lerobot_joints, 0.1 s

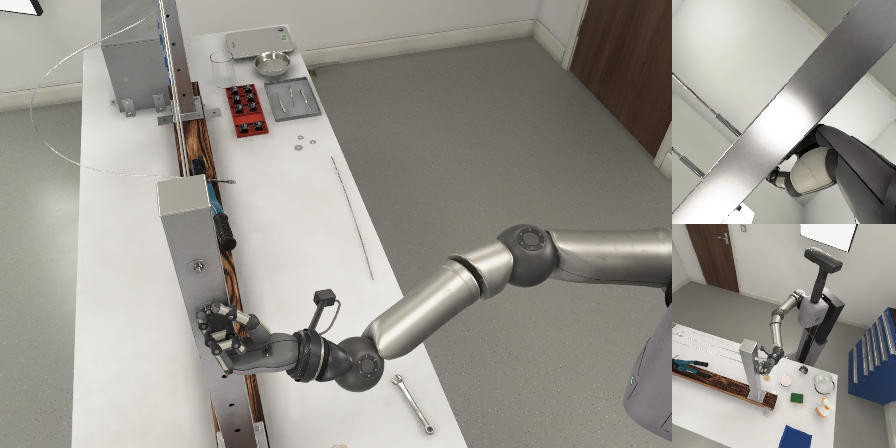R joints 92 -21 82 49 -35 45 137, 597 319 1280, 47 19 86, 62 62 -48, 3, tips 11 28 104, 13 50 105, 6 38 53, -8 36 47. Torso joints 824. Camera 236 637 1890, 36 -61 -71, -86 -51 -1
{"j1.pos": 92.1, "j2.pos": -21.2, "j3.pos": 81.9, "j4.pos": 49.4, "j5.pos": -34.8, "j6.pos": 44.7, "j7.pos": 136.8, "grip.pos": 4, "thumb_x.pos": 11.5, "thumb_y.pos": 28.3, "thumb_z.pos": 104.3, "index_x.pos": 13.2, "index_y.pos": 50.3, "index_z.pos": 105.5, "middle_x.pos": 5.6, "middle_y.pos": 38.1, "middle_z.pos": 52.6, "ring_x.pos": -8.4, "ring_y.pos": 36.0, "ring_z.pos": 47.3, "t1.pos": 824.0}

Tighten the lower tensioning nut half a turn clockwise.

{"j1.pos": 97.4, "j2.pos": -16.3, "j3.pos": 83.8, "j4.pos": 59.3, "j5.pos": -12.3, "j6.pos": 41.7, "j7.pos": 118.0, "grip.pos": 10, "thumb_x.pos": 11.5, "thumb_y.pos": 24.6, "thumb_z.pos": 104.3, "index_x.pos": 13.2, "index_y.pos": 53.0, "index_z.pos": 105.4, "middle_x.pos": 5.5, "middle_y.pos": 37.6, "middle_z.pos": 52.9, "ring_x.pos": -8.4, "ring_y.pos": 35.5, "ring_z.pos": 47.6, "t1.pos": 824.0}
